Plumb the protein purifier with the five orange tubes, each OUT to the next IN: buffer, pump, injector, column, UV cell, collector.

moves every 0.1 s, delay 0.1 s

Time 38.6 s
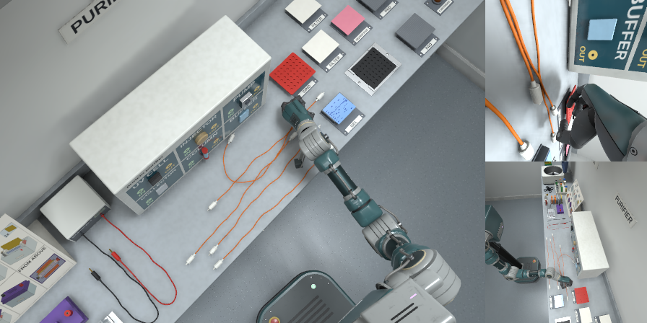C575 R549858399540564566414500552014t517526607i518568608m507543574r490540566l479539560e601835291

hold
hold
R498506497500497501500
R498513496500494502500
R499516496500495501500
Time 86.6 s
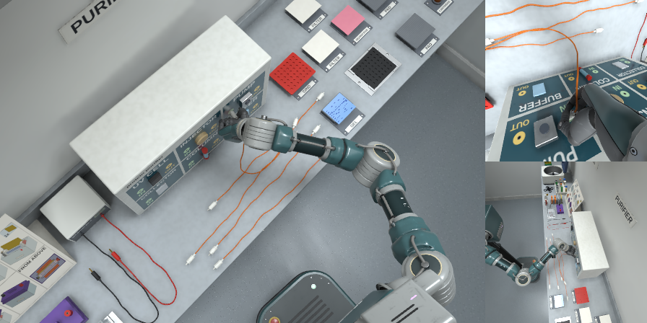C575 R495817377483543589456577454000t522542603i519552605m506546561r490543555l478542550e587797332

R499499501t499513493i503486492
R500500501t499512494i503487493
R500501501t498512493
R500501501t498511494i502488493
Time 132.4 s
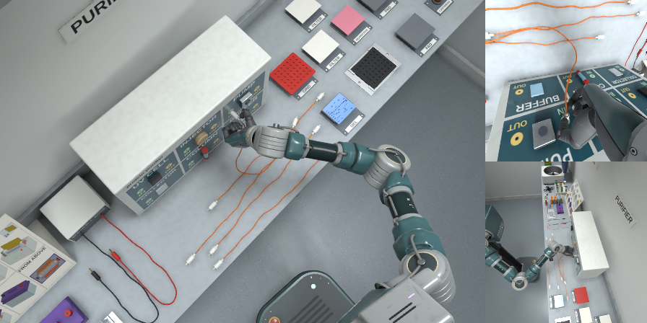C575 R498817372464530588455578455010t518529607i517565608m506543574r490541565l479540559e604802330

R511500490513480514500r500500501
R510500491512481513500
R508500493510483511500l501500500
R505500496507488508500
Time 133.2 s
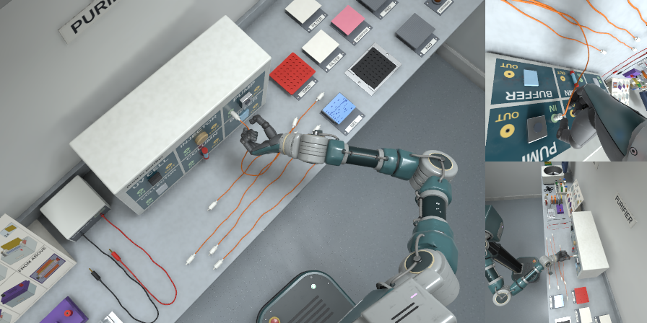C575 R503816368431499572453576456010t518529607i517565608m506543574r490540566l479539560e625800327

hold
hold
hold
Rt498504504i502497501m499497499
Rm499501504
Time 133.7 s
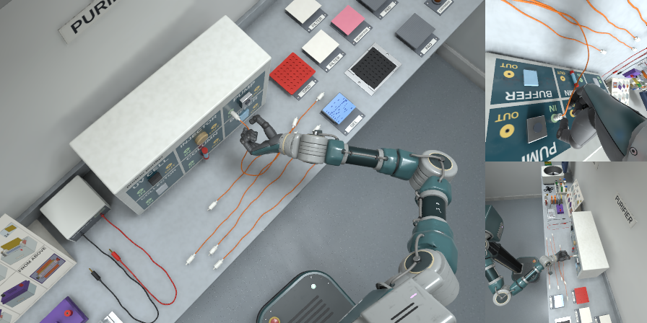C575 R503816368431499572453576456010t518529607i518565608m506543574r490540566l479539560e625800327

Rt498504504i501497501m499501504
Rt499505503i501497501m500501504
Rt500506502i501497501m500502504
Rt500506502i501497501m500502504
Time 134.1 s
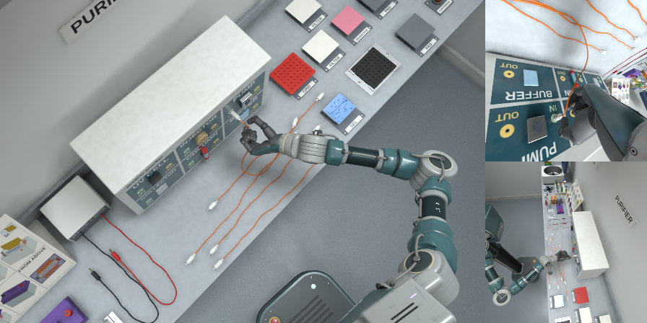C575 R503816368431499572453576456004t515534612i519561610m505544578r490540566l479539560e625800327

Rt500505502i501497501m500502504
Rt499503503i501497501m500502504
Rt499501503i501497501m500502504
Rt498499503i500497501m500502504
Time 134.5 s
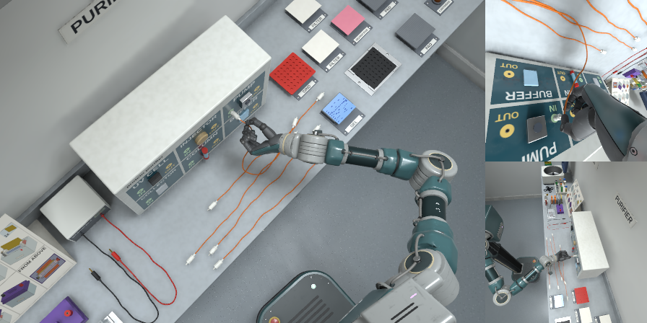C575 R503816368431499572453576456000t515540615i521558611m506546583r490540566l479539560e625800327

Ri500497500m500502504
Rt499498502i500497500m500503504
Rt499498502i500497500m500502504
Ri500497500
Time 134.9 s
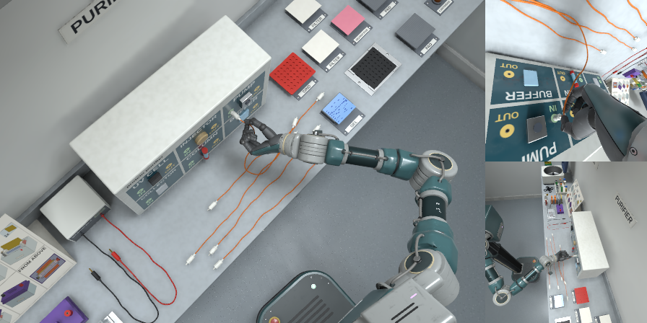C575 R503816368431499572453576456000t514539618i521554612m506549588r490540566l479539560e625800327

Ri500497500m500501503
Rt499499501i500497500
Rt499499501i500497500m500500502
Rt499499501m500500502
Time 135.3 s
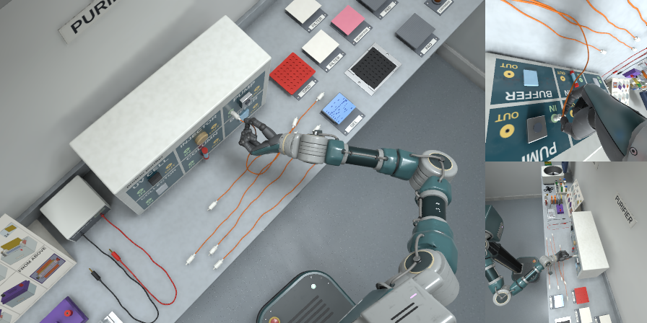C575 R503816368431499572453576456000t512537620i521551612m506550592r490540566l479539560e625800327

Ri499498501m500500502
Rt499500501i499499501m500500502
Rt499499501i500500501m500500502
Rt499498502i500501502m500500502
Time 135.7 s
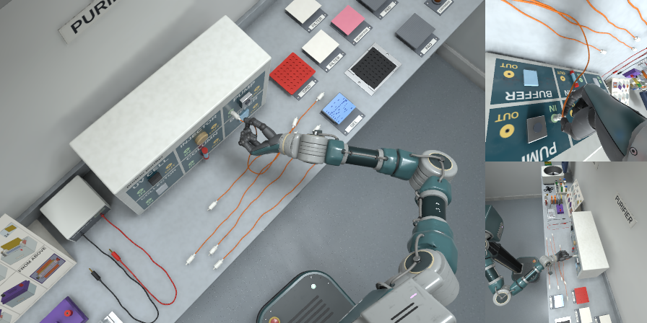C575 R503816368431499572453576456000t511536621i520549613m505550595r490540566l479539560e625800327

Rt499497502m500500502
Rt499496502i500502502m500500502
Ri500502502m500500502
Rm500500502
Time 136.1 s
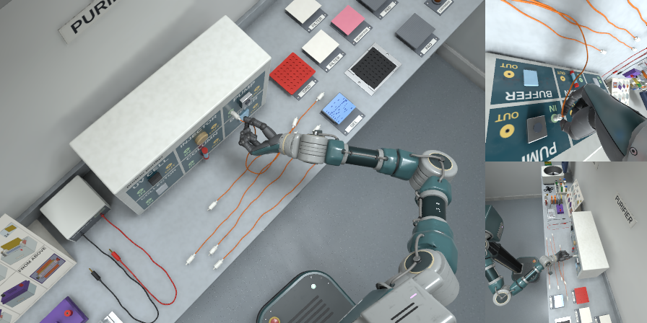C575 R503816368431499572453576456004t510532623i521551615m505550598r490540566l479539560e625800327

Ri500502502m500500502
Rm500500502
Rm500500502
Ri500501501m500500502
Ri500501501m500500502
Ri500501501m500501502
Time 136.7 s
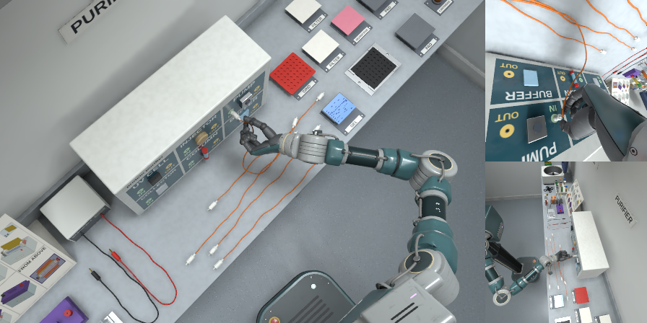C575 R503816368431499572453576456005t510531624i521553618m505550602r490540566l479539560e625800327

Ri500501501m500501502
Ri500501501m500501502
Ri500501501m500500502
Ri500501501m500500502
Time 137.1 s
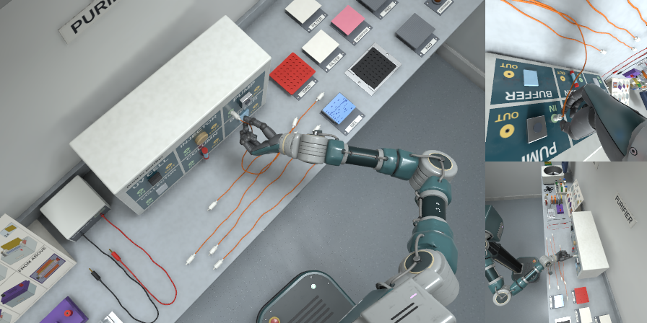C575 R503816368431499572453576456007t510531624i521554619m505551604r490540566l479539560e625800327

Ri500501501m500500502
Ri500501501m500501502
Ri500501501m500501502
Ri500501501m500501502
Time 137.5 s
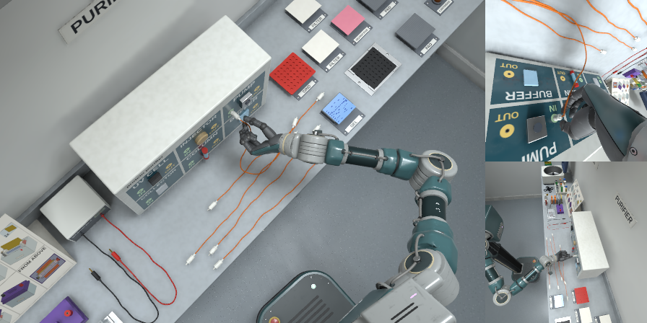C575 R503816368431499572453576456008t510531624i521556620m505552607r490540566l479539560e625800327

Ri500501501m500501502
Ri500502501m500501502
Ri500502501m500501502
Ri500502501m500501502
Ri500501501m500501502
Ri500501501m500501502
Ri500501501
Ri500501501m499501502
Ri500502501
Rm500501502
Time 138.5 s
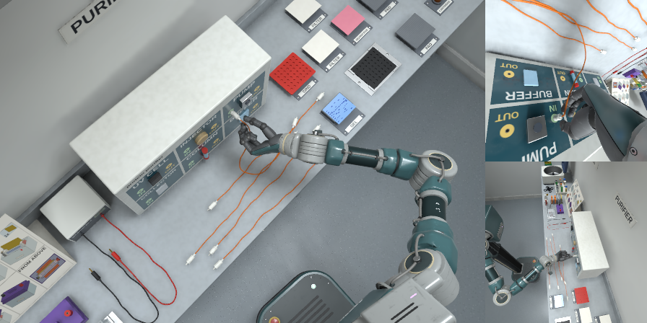C575 R503816368431499572453576456011t510531624i521560624m505554613r490540566l479539560e625800327

Ri500502501m500501502
Rm500501502
R499500499m500501502
R498501500i500501501m500501502
R497501500m500501502
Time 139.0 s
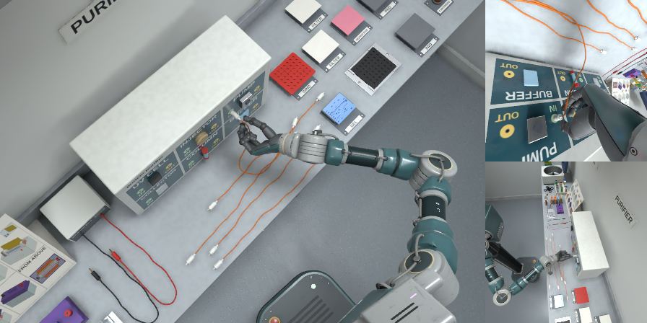C575 R503816368431499572453576456013t510531624i521563625m504556616r490540566l479539560e625800327

R498501500m500501502
R499500500m500501502
Rm500501502
Rm500502502
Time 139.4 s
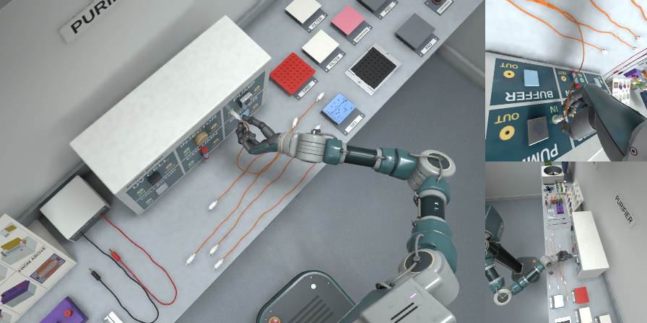C575 R502817369431499572453576456015t510531624i521563626m504559621r490540566l479539560e624800327

Rm500502502
Rm500502502
hold
Rm500501502
Rm500501502
Rm500502502
Rm500502502
Rt501505500i501497500m500496500
Rm499496500
Rt501506500i501497500m499496500
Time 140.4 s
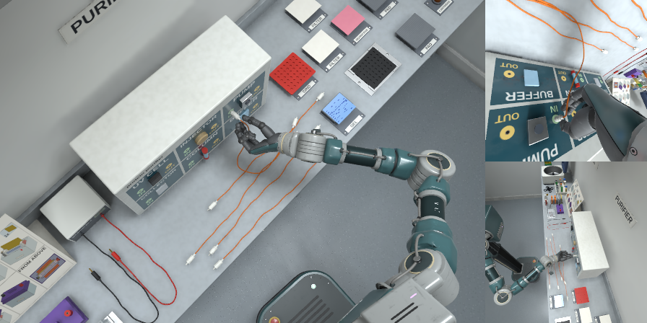C575 R502817369431499572453576456011t510534624i521561626m504559624r490540566l479539560e624800327

Rt500505500i500497500m500496500
Rt500503500i500497500
Ri500497500m500497500
Ri500497500
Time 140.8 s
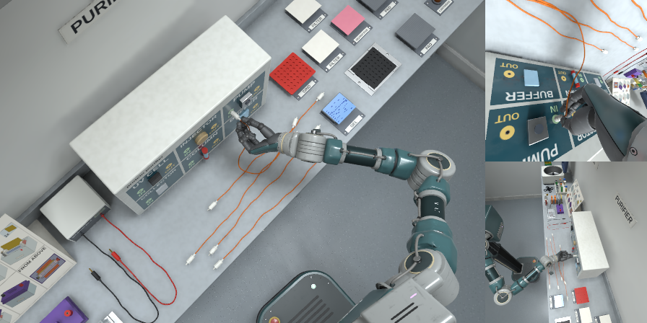C575 R502817369431499572453576456003t511538624i522558626m504555625r490540566l479539560e624800327

Ri499497500m500499501
hold
Ri500498499
hold
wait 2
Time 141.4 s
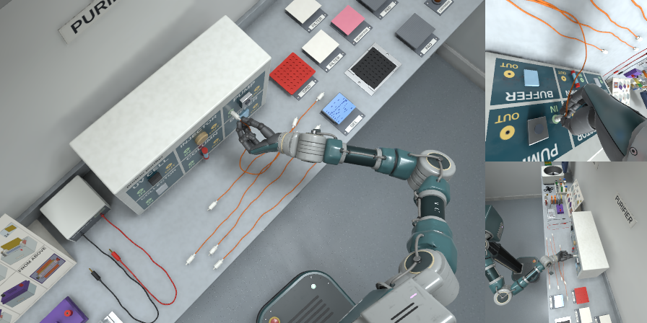C575 R502817369431499572453576456001t511538624i521554625m504554625r490540566l479539560e624800327

R498499500
R497499501
R497499501
R498500501
R498500500
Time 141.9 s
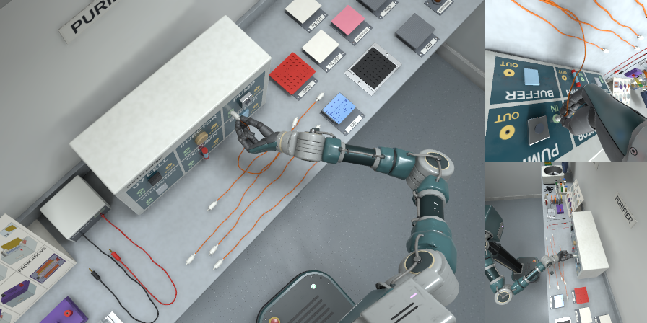C575 R501817370431499572453576456001t511538624i521554625m504554625r490540566l479539560e623800327

R499499500t501500500m500501500
Rt502500501m500502501
R500500499t503501501
R499500499t501501500m500503502
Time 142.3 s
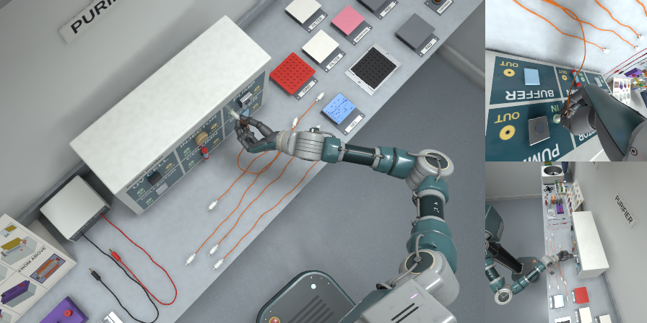C575 R501817370431499572453576456001t512538625i521554625m504554625r490540566l479539560e623800328

R498499501t499501499
Rm500503502
hold
Rt499500500
R500500499m500502502
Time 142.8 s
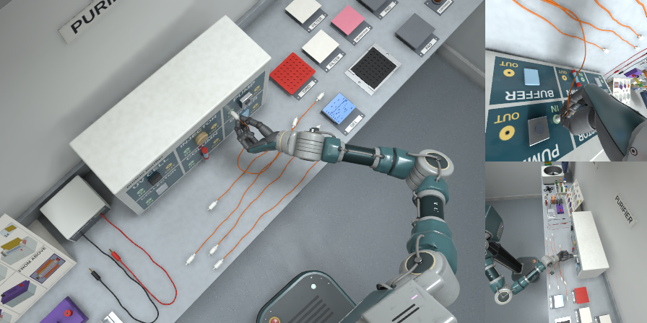C575 R501817370431499572453576455000t511539624i521554625m504554625r490540566l479539560e623800328

hold
Rm499502501
hold
hold
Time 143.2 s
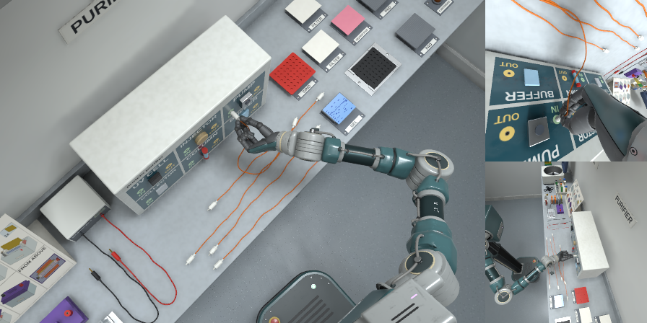C575 R501817370431499572453576456001t511539624i521554625m504554625r490540566l479539560e623800327

hold
R498498500m500502501
R496498502m501502501
R496498503
R496497504m500502501
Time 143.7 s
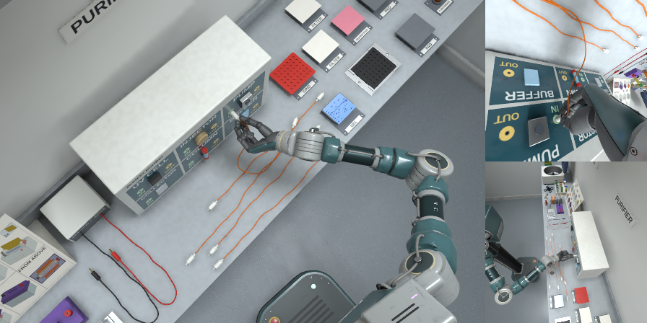C575 R500817370431499572453576455000t511539624i521554625m504554624r490540566l479539560e622800328

Rt501500500
Rt502501500
R497499503t504501500
Rt504502500
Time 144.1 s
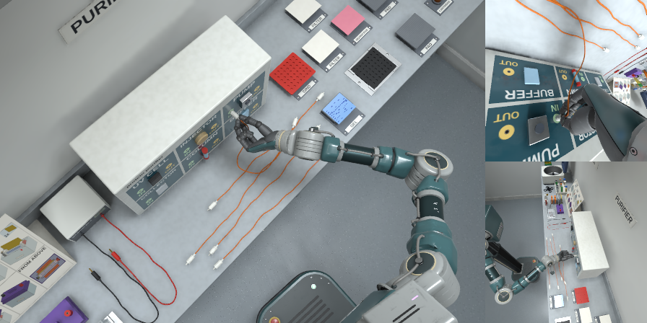C575 R500817370431499572453576455001t511538624i521554625m504552623r490540566l479539560e622800328

Rt504503499
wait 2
R496499504
R495500505
R494500506
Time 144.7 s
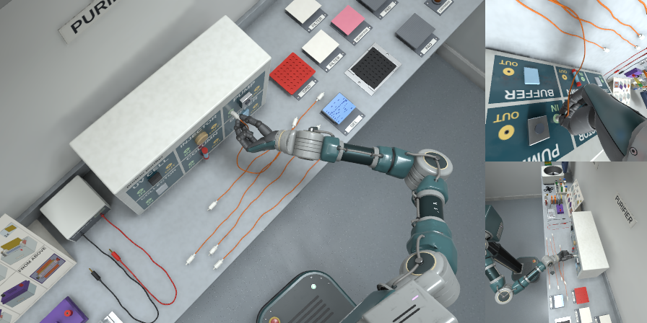C575 R500817370431499572453576455000t516538624i521554625m504551622r490540566l479539560e622800328

R493500507t500500501
hold
Rt499502501m500504504
hold
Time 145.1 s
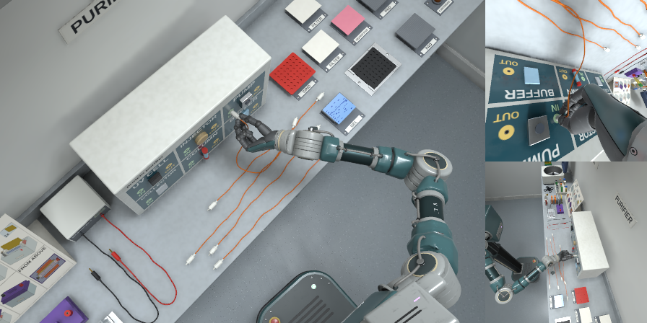C575 R500817371431499572453576456000t516537625i521554625m504550621r490540566l479539560e621800328

Rt499503499
Rt499503498
hold
hold
hold
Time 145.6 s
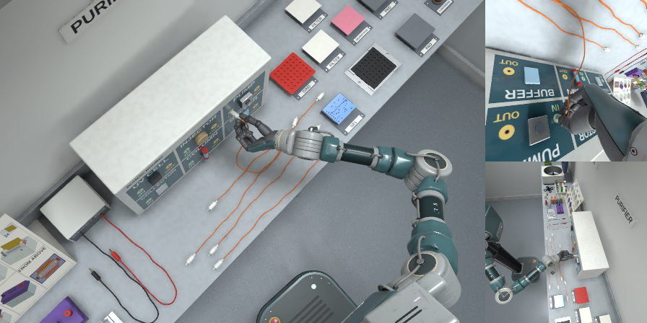C575 R500817371431499572453576456000t516537625i521554625m505549621r490540566l479539560e621800328

R493501506
R492502506
R491503506
R491503506
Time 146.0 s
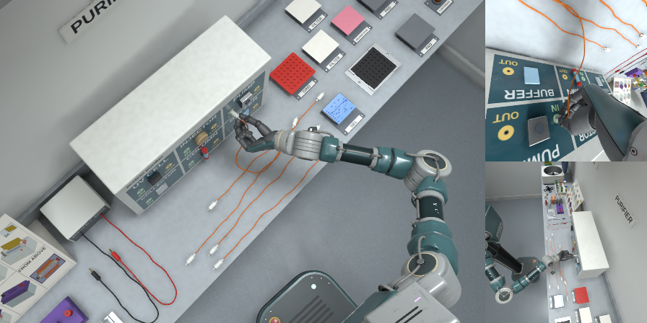C575 R499817371431499572452576456000t516536625i521554625m505549621r490540566l479539560e620800328

R491502507
hold
hold
hold
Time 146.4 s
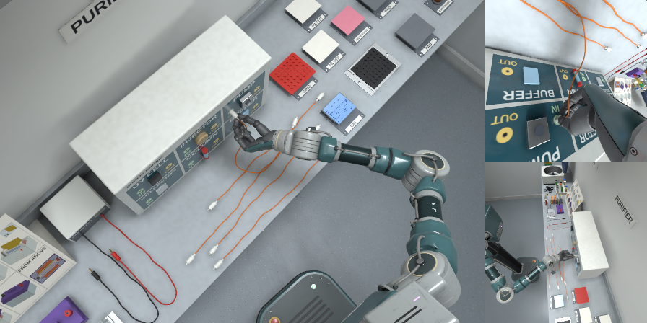C575 R498817371431499572453576456000t516537624i521554625m505549621r490540566l479539560e620801328

Rt499503499
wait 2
R501499497t499467500i497522499m501490479
R508498487i494525485m502494453
R518494470499501500500i495520483
R528487458497503502500i497506486
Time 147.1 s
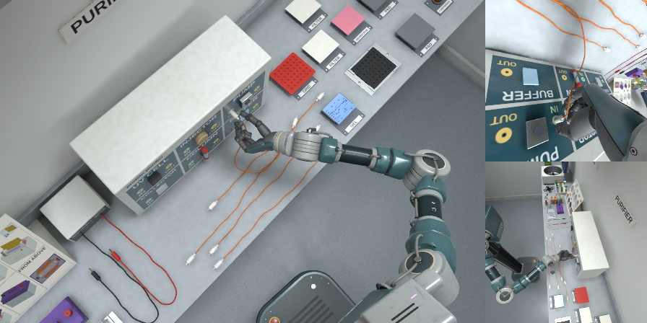C575 R500817368431499572453576456032t515510625i517573617m506539586r490540566l479539560e625801326

R538486465493511506500i500495495
R542490481488518510500e531513474
R540494498485522512500t500506498i500499499m500500499r500500499
R537497509485523513500t500503496i500498500m499500500
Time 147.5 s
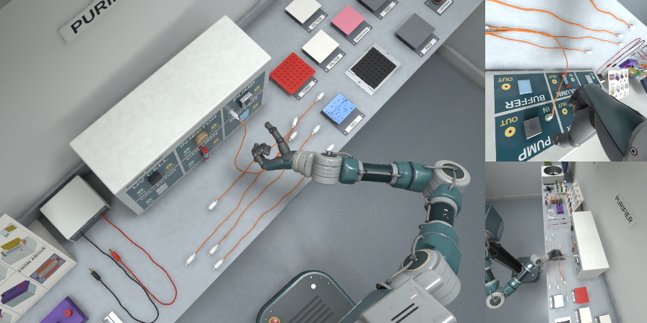C575 R515813357442502582440567456039t515503624i517572608m507543574r490540566l479539560e635803319

R532502514485524513500t500505491i501496500
R528508515485524512500t501510484
R522515516485523512500t501511486i500497500
R516522519485523512500t501510491m501500500
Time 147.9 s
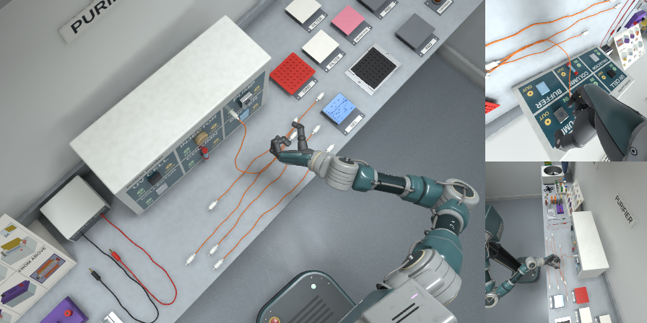C575 R532815364475517595414541470026t516515612i518568608m506543574r490540566l479539560e640813306

R511528522485524512500t501508497e475536472
R508532523486524512500t500504500
R506533523486523512500t500502500
R507533524485523512500t500502500
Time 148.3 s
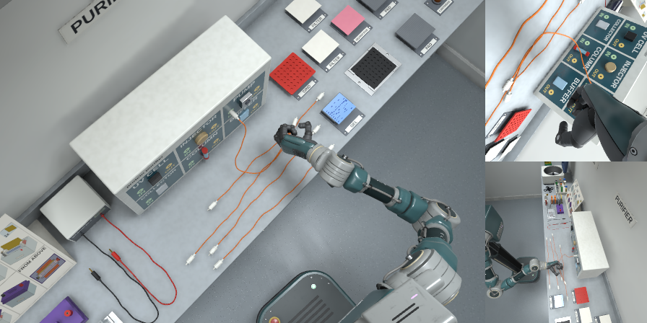C575 R538829374503537593402520495017t517523607i517568608m507543574r490540566l479539560e628827296

R507533525485523513500t500502499i500496499m500500499l500500499
R507535524486522512500t500501500i500500499m499500500l500501500
R506536521488519510500t501501500i500501500
R505537516491515508500m500500501r500500501l500500501
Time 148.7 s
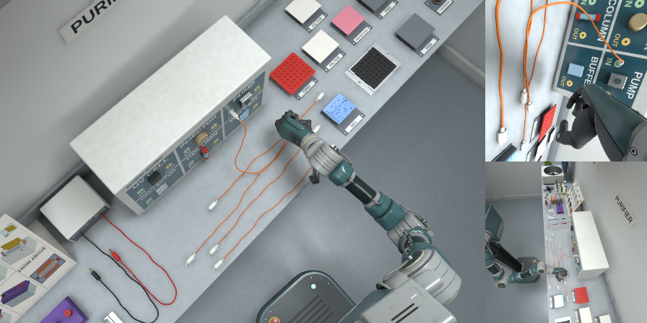C575 R542845385523559577403504526014t517525606i517566607m506543574r490540566l479539559e614834291

R503532508495508505500t500501500
R501525501
R500513498
R499504498500500500500
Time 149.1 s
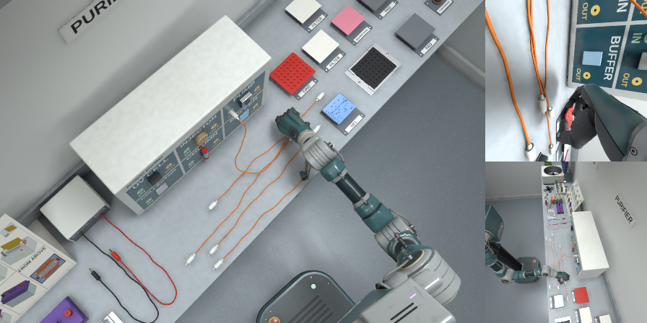C575 R543858388527566570407500536014t517526606i517568608m506543575r490540566l478539560e610836288

hold
R500499499
hold
hold
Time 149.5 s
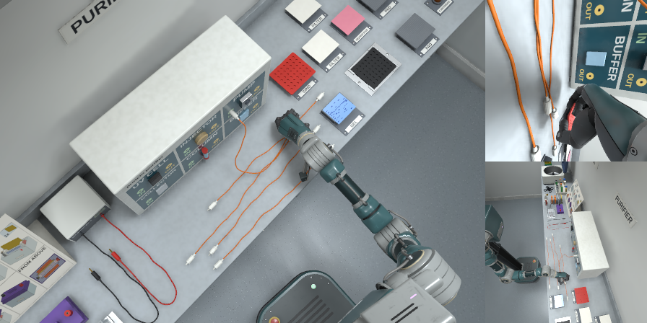C575 R543858388527566570407500536014t517526606i517568608m506543575r490540566l478539560e610836288

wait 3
R500499499
hold
hold
R501506499502500500500
R502513499
R502514498502500500500
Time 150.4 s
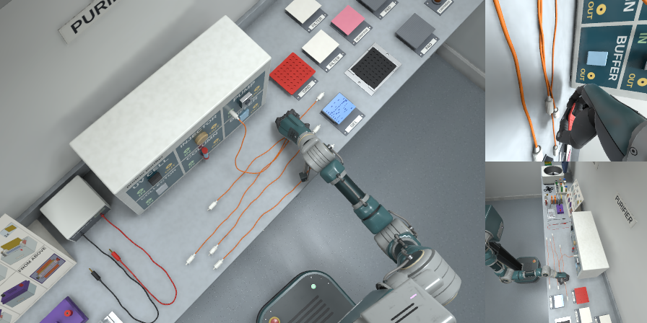C575 R544861388527565571407500536014t517526606i517568608m506543575r490540566l478539560e610836287

R500511499
R496506500
R492501502
R489499503
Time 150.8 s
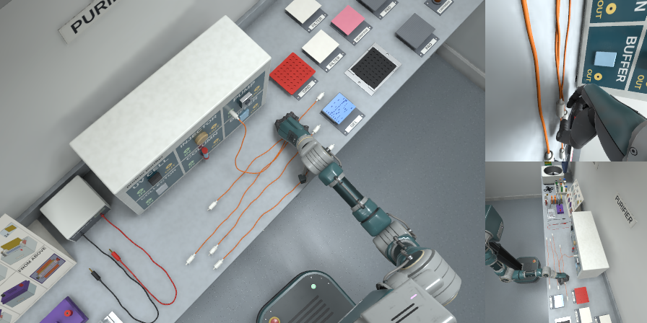C575 R543864389527564572407499536014t517526606i517568608m506543575r490540566l478539560e608836287

R488499503
R489499502
R492498502
R497497500
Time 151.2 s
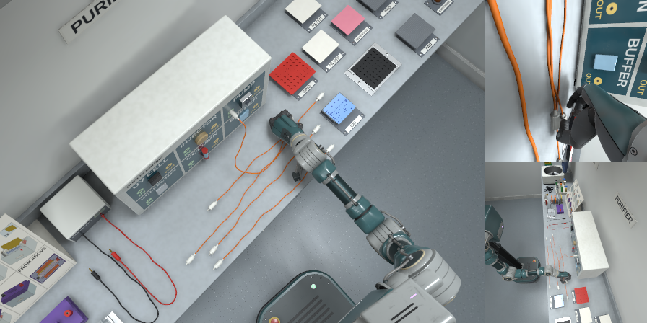C575 R538864391527564572407499536014t517526606i517568608m506543575r490540566l478539560e605836288

R501495499
R503494497
R503494497
R502495498
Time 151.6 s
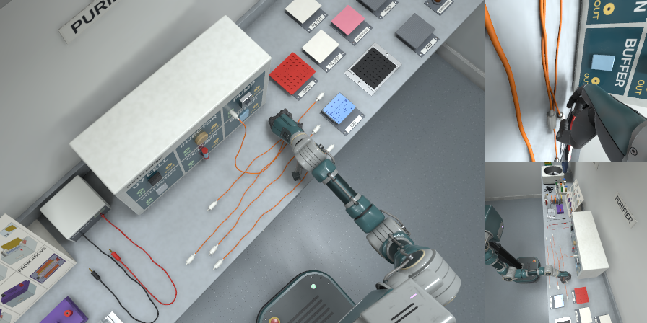C575 R539862390527564572407499536014t517526606i517568608m506543575r490540566l478539560e605836288

hold
hold
hold
hold
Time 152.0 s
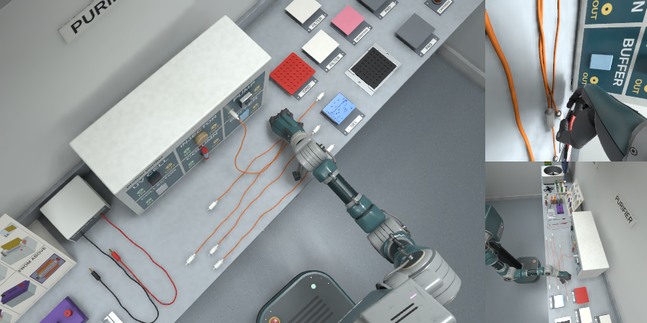C575 R539862390527564572407499536014t517526606i517568608m506543575r490540566l478539560e605836289

hold
hold
hold
hold
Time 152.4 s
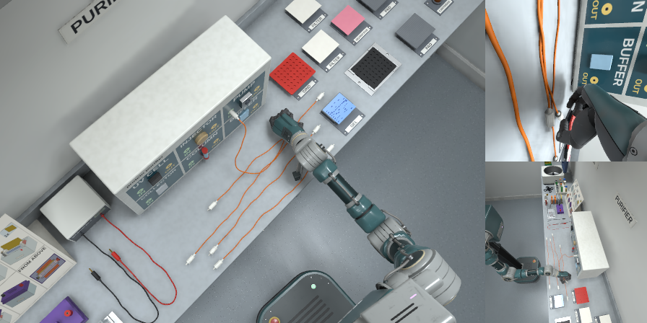C575 R539862390527564572407499536014t517526606i517568608m506543575r490540566l478539560e605836289

hold
hold
hold
hold
